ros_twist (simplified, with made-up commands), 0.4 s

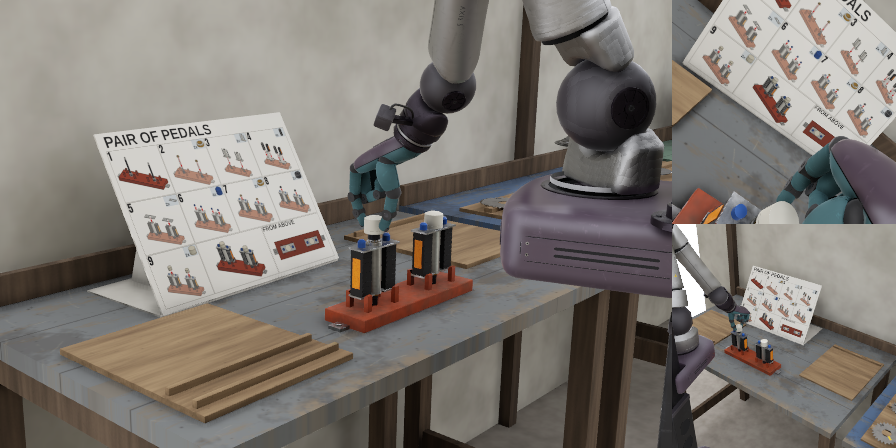R 391 -76 952, 0 0 -100, 95 -31 0, 14, tips 15 27 124, 15 67 125, 7 45 62, -11 42 56, -22 42 51. Base. Camera -82 1117 1261, 40 -89 -24, -91 -41 1

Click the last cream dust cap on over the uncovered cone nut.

twist: {linear: {x: -0.001, y: 0.000, z: -0.027}, angular: {x: 0.00, y: 0.00, z: 0.00}}
gripper: {position: 0.000}
thumb: {thumb_x: 0.000, thumb_y: 0.000, thumb_z: 0.000}
index: {index_x: 0.000, index_y: 0.000, index_z: 0.000}
middle: {middle_x: 0.000, middle_y: 0.000, middle_z: 0.000}
ring: {ring_x: 0.000, ring_y: 0.000, ring_z: 0.000}
little: {little_x: 0.000, little_y: 0.000, little_z: 0.000}
cmd_vel: {linear: {x: 0.000, y: 0.000}, angular: {z: 0.000}}
